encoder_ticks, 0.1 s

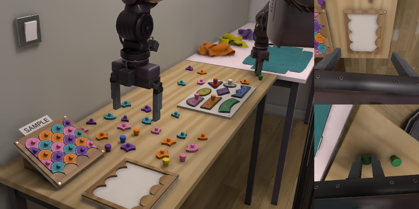R joints 68 109 -129 85 -30 11 51, 97 -641 21, 0 0 -100, -33 94 0, 18. L joints 128 63 -141 97 -72 14 -173, 463 408 235, 0 0 -100, -93 36 0, 110. Torso joints 841. Base. Camera 251 1197 609, 18 -90 -40, -98 -20 1
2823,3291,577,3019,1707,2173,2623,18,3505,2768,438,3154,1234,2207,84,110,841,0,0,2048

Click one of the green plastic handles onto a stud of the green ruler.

2818,3299,590,3027,1698,2171,2618,0,3505,2769,438,3154,1235,2207,84,110,842,0,0,2048
